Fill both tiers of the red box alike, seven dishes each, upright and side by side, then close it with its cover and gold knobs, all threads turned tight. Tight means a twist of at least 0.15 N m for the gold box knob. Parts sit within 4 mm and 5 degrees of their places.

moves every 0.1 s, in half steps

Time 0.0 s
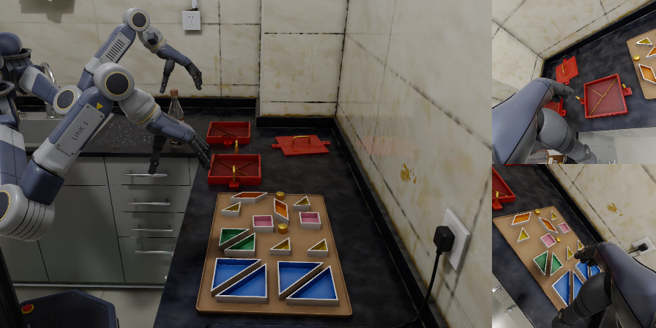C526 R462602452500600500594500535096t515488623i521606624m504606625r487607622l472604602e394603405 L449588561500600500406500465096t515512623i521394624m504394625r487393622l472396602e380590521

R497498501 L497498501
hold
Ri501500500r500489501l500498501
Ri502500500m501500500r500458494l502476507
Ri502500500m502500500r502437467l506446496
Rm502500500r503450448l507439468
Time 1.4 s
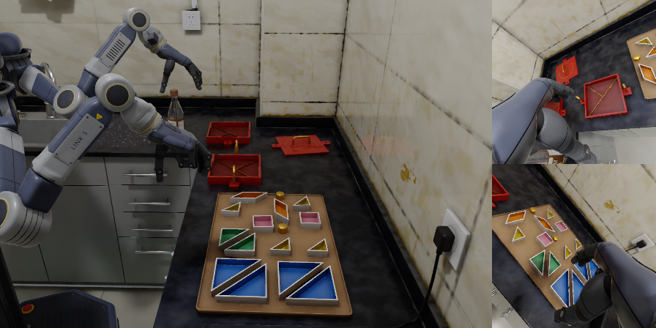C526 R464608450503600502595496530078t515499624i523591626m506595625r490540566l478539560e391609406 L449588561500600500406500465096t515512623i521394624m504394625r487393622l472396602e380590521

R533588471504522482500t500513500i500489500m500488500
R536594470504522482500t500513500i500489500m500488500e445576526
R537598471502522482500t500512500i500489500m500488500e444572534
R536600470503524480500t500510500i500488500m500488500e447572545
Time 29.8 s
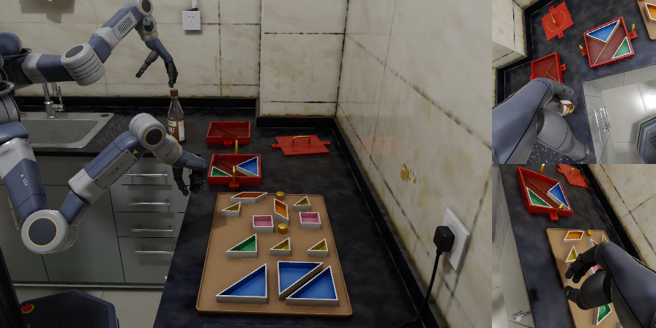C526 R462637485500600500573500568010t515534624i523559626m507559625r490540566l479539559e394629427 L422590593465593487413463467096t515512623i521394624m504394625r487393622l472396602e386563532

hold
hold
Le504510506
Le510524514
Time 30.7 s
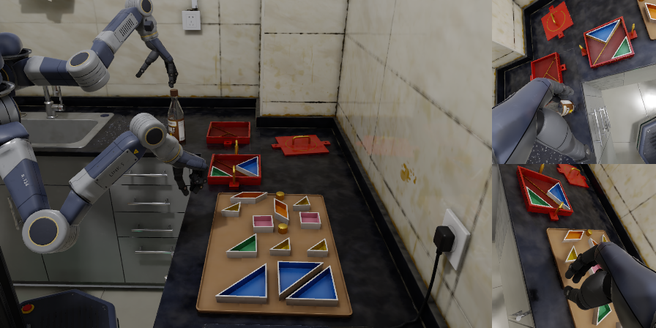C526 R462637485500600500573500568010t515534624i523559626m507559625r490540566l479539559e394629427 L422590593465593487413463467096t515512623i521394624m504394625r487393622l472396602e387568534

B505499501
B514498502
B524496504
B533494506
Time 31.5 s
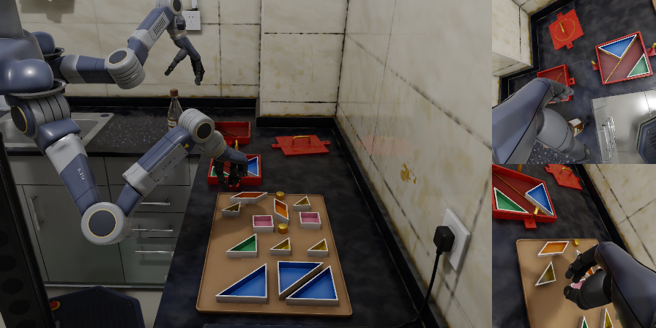C526 R491637496500600500571500570010t515534624i523559626m507559625r490540566l479539559e422629435 L447590602465593486414462464096t515512623i521394624m504394625r487393622l472396602e411568541

B551491509
B548492508
B542493507
B535494506
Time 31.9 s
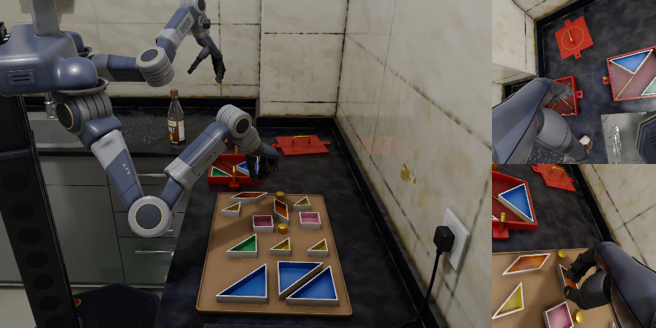C526 R511637504500600500569500572010t515534624i523559626m507559625r490540566l479539559e444629441 L465590609465593485415462462096t515512623i521394624m504394625r487393622l472396602e431568547

B527495505
B517497503
hold
hold
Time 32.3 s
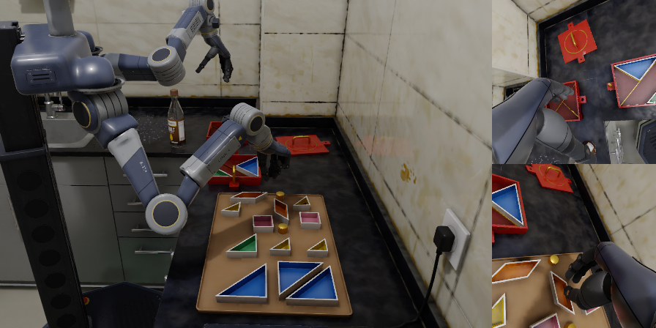C526 R517637506500600500569500573010t515534624i523559626m507559625r490540566l479539559e453630444 L470590611466593485416462462096t515512623i521394624m504394625r487393622l472396602e439568550

hold
hold
hold
hold
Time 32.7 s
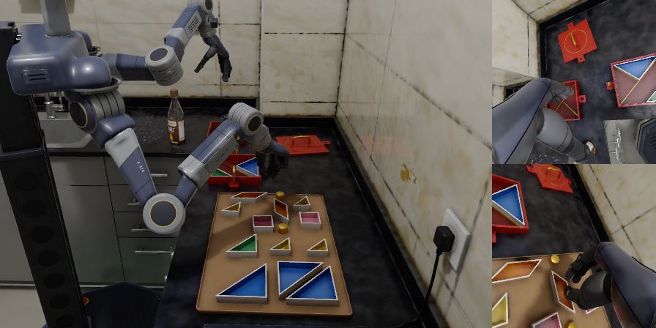C526 R517637506500600500569500573010t515534624i523559626m507559625r490540566l479539559e453629444 L470590611466593485416463462096t515512623i521394624m504394625r487393622l472396602e439568550

hold
hold
hold
hold
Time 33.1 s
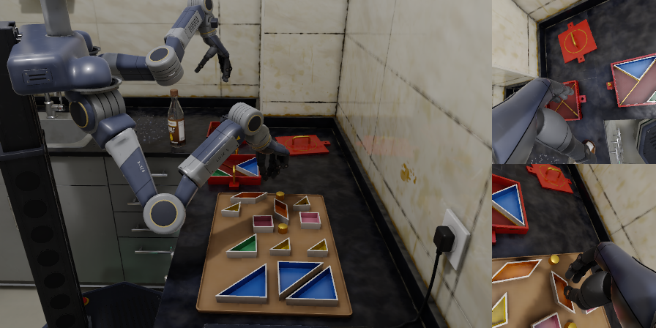C526 R517637506500600500569500573010t515534624i523559626m507559625r490540566l479539559e453629444 L470590611466593485416463462096t515512623i521394624m504394625r487393622l472396602e439568550

R503502484500508500500
R508506463497518501500
R513510437497530503500
R518514417497540503500
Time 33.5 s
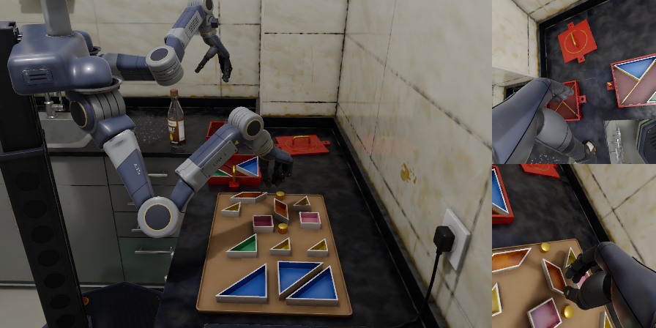C526 R519639496498600499580502560010t515534624i523559626m507559625r490540566l479539559e450631443 L470590611466593485416463462096t515512623i521394624m504394625r487393622l472396602e439568550

R521518408499546504500
R525518403497548503500e475506485
R525522401497548503500e480502485
R525524403497548503500e482504490
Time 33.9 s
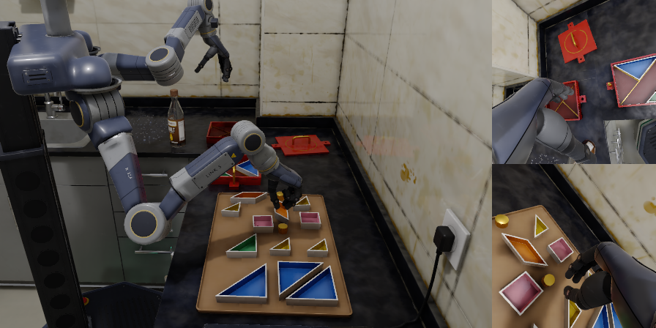C526 R525644474495600499596505527010t515534624i523559626m507559625r490540566l479539559e444633440 L470590611466593485416463462096t515512623i521394624m504394625r487393622l472396602e439568550

R520532410499548504500e485506495
R518538422499544504500
R511538449499532504500
R505534474497522501500
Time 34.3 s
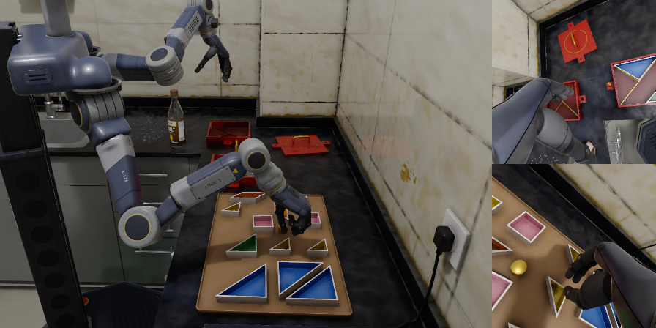C526 R528652459491600500600509499010t515534624i523559626m507559625r490540566l479539559e441634439 L470590611466593485416463462096t515512623i521394624m504394625r487393622l472396602e439568550

R501518492498512499500
R498504499
hold
hold
R497516501
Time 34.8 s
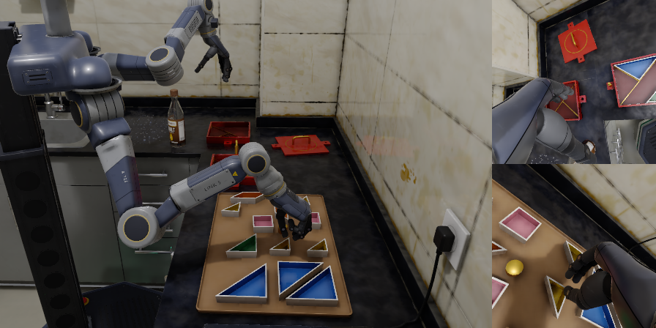C526 R529654459492600500600508495010t515534624i523559626m507559625r490540566l479539559e440635440 L470590611466593485416463462096t515512623i521394624m504394625r487393622l472396602e439568550

R497532501500498500500
R497536501
R497532501
R497524501
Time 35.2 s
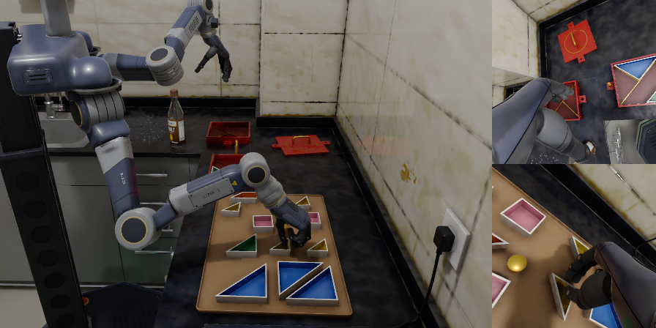C526 R529661459491600500600509496010t515534624i523559626m507559625r490540566l479539559e437638443 L470590611466593485416463462096t515512623i521394624m504394625r487393622l472396602e439568550

R497516501
R497508501
hold
hold
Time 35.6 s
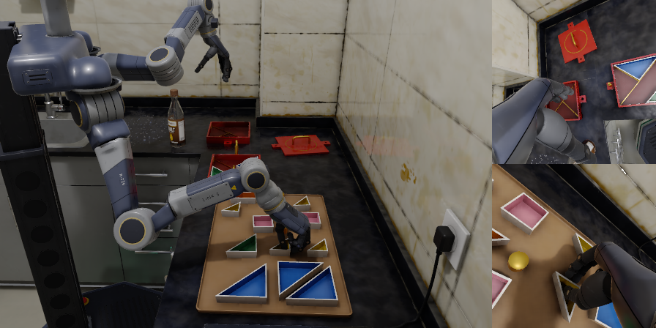C526 R529664459491600500600509496010t515534624i523559626m507559625r490540566l479539559e436639444 L470590611466593485416463462096t515512623i521394624m504394625r487393622l472396602e439568550

hold
Rt500505500i500494500m500495500
hold
Rt500505500i500493500m500495500
Rt500504500i500495499m500495500
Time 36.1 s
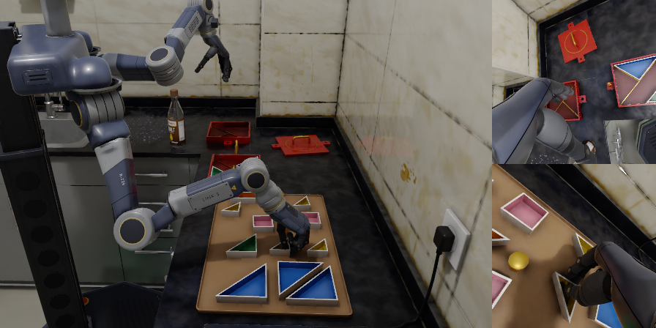C526 R529664459492600500600508496001t515538625i524554626m507555626r490540566l479539559e436639444 L470590611466593485416463462096t515512623i521394624m504394625r487393622l472396602e439568550

Rt500503499i500497499m499498499
Rt501509497i499496498m499497498r500501498l500500499
R498486499t502515494i498494497m499495496r500500497l500500497
R498466499t502516494i498493497m500494497r500500497
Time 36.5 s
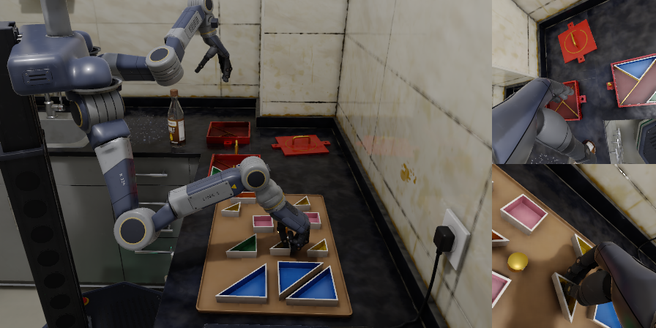C526 R529662459491600500600509496000t515540624i524553625m506554625r490540564l479540557e436639443 L470590611466593485416463462096t515512623i521394624m504394625r487393622l472396602e439568550

R500450519500488500500i498492497m500493497r500500497l501500497
R506448551500466500500i498491497r500500497e538470481
R511458580500446500500r500500497l501501498
R515476600500436500500r500500497l500500498
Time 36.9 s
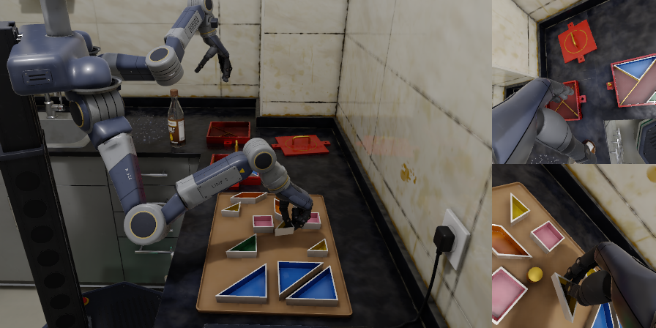C526 R531653471492600498596509525000t515540624i524552626m507554625r490540560l479540555e443633440 L470590611466593485416463462096t515512623i521394624m504394625r487393622l472396602e439568550

R513488610500434500500
R508494615500432500500r500501497l500500498
R501496614501432498500
R495498614503432499500e552470526
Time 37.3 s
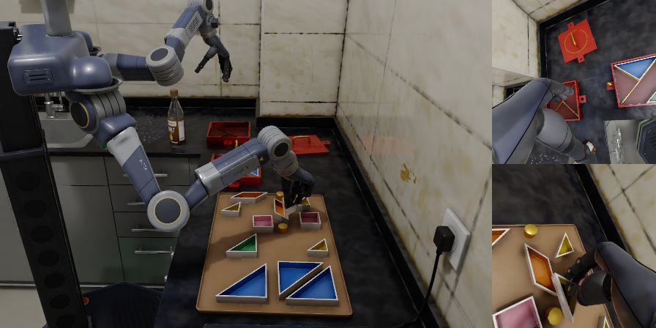C526 R533652496494600493571509570000t515540624i524552626m507554625r491541557l479540552e455628444 L470590611466593485416463462096t515512623i521394624m504394625r487393622l472396602e439568550

R485498613502432501500r499501499l500501499
R475498610500432500500
R465498609501432498500
R456498605503432499500m499492496r500502499l500501499
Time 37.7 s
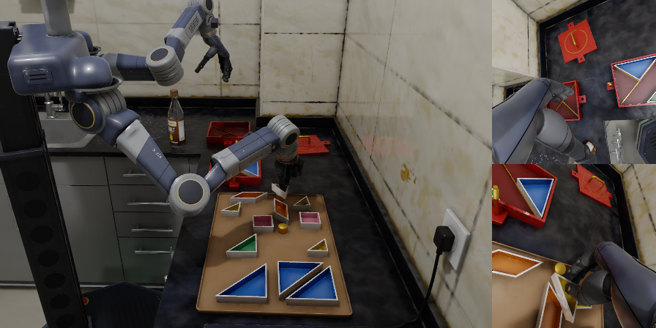C526 R528652520498600491527509596000t515540624i524552626m507554625r490541557l478541552e465622453 L470590611466593485416463462096t515512623i521394624m504394625r487393622l472396602e439568550

R446498602502432501500
R437498597500432500500e534476554
R431498591500432500500e530476555
R426500587502432501500e525482563
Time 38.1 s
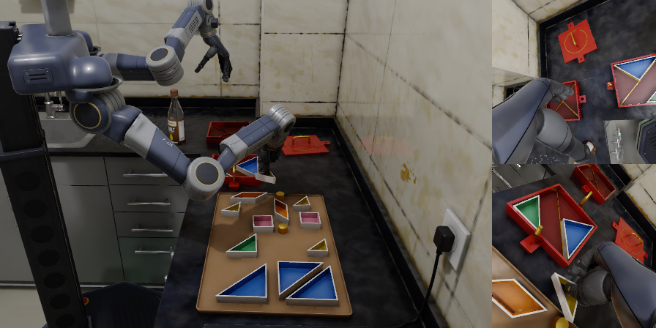C526 R514652541502600492475509596000t515540624i524552626m507554625r490543556l478542551e473618464 L470590611466593485416463462096t515512623i521394624m504394625r487393622l472396602e439568550

R426502582502434501500e521484568
R426504576500436500500e517482569
R436506563500446500500
R454510543500462500500
